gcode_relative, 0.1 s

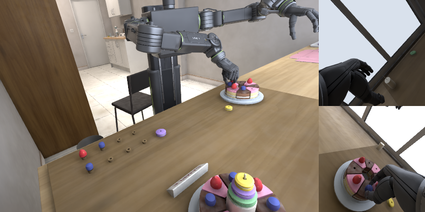R 405 123 82, -5 5 -100, 87 50 -1, 7, tips 12 26 104, 13 53 105, 6 38 53, -9 36 47, -18 35 43. L 543 331 271, 37 2 -93, -93 -5 -37, 60, tips 13 -3 105, 17 -76 105, 4 -75 105, -10 -76 102, -23 -77 91. Base. Camera 1001 -426 369, -85 28 -44, 36 93 -11

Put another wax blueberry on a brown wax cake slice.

T1 G91 G1 X0.0 Y0.0 Z0.0 A0.0 B0.0 C0.0 S9.5
